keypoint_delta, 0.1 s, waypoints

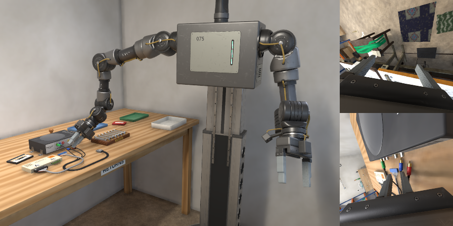R -505 482 1362, -55 63 -54, 34 76 55, 22. L 364 366 731, -9 87 -48, 83 33 46, 110. Base. Camera 520, 0 22 97, 100 -1 0

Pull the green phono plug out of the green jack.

R496482498499501501500500501 L500499500 B500500500
